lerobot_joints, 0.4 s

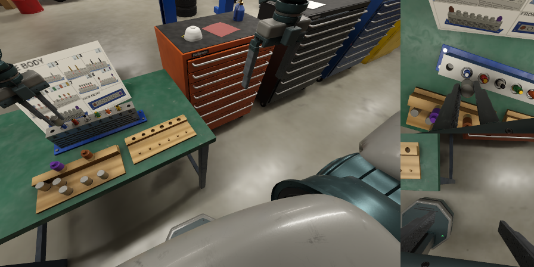R joints -16 127 20 121 -59 73 -142, 454 -396 287, 0 0 -100, 0 -100 0, 128. L joints 95 44 -94 81 -86 91 -109, 689 332 155, -1 -1 -100, 55 -84 0, 26. Torso joints 686. Base. Camera 124 -29 583, 55 -23 -80, -39 -92 0
{"right_j1.pos": -16.1, "right_j2.pos": 127.1, "right_j3.pos": 20.2, "right_j4.pos": 120.6, "right_j5.pos": -58.5, "right_j6.pos": 72.9, "right_j7.pos": -142.2, "right_grip.pos": 100, "left_j1.pos": 95.4, "left_j2.pos": 43.9, "left_j3.pos": -93.7, "left_j4.pos": 81.5, "left_j5.pos": -85.6, "left_j6.pos": 90.8, "left_j7.pos": -109.2, "left_grip.pos": 20, "t1.pos": 686.5, "forward.pos": 0.0, "left.pos": 0.0, "turn_left.pos": 0.0}

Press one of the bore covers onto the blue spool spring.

{"right_j1.pos": -16.1, "right_j2.pos": 127.1, "right_j3.pos": 20.2, "right_j4.pos": 120.7, "right_j5.pos": -58.5, "right_j6.pos": 72.9, "right_j7.pos": -142.2, "right_grip.pos": 100, "left_j1.pos": 95.1, "left_j2.pos": 42.7, "left_j3.pos": -93.9, "left_j4.pos": 77.6, "left_j5.pos": -86.6, "left_j6.pos": 90.3, "left_j7.pos": -110.3, "left_grip.pos": 0, "t1.pos": 686.5, "forward.pos": 0.0, "left.pos": -0.1, "turn_left.pos": 0.0}
